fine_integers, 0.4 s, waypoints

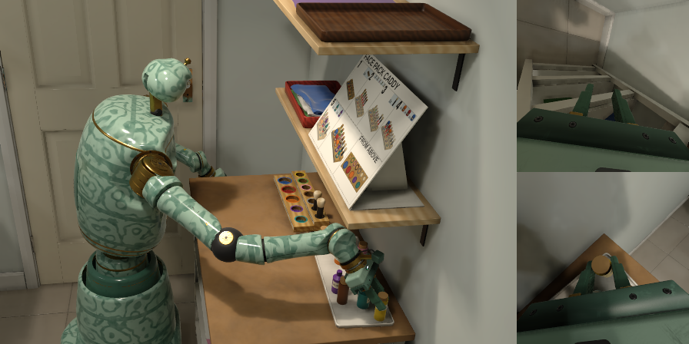R 719 -602 844, 57 -35 -75, -54 -84 -1, 29. L 410 333 622, 57 0 -83, 83 0 57, 35. Base. Camera 154 -1751 1896, 16 86 -48, 99 -16 4
71902,-60191,84407,26553,-7891,10202,2897,41008,33292,62241,18795,18811,5859,3501,0,0,0

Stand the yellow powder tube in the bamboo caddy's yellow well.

71463,-60225,85530,26575,-7922,10200,2422,41011,33287,62245,18795,18811,5860,3501,1,9,1
